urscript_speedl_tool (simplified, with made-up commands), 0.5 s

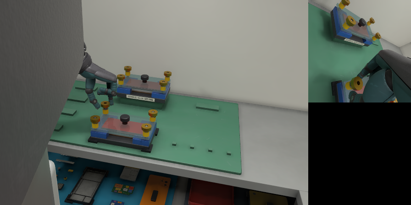R -127 447 816, 10 98 -15, 84 0 54, 11, tips 15 26 122, 15 70 123, 7 34 78, -9 30 71, -18 31 62. Base. Camera 536, 3 47 88, 100 -5 0

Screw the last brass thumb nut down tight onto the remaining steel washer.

speedl(in_tool([-0.001, -0.010, -0.002, 0.00, 0.32, 0.00]), a=5)
rq_move(199)
set_thumb([0.000, -0.008, 0.000])
set_index([0.000, 0.012, 0.000])
set_middle([-0.002, 0.004, 0.013])
set_ring([-0.001, 0.003, 0.012])
set_little([0.001, 0.001, 0.013])
set_base([0.000, 0.000, 0.000])
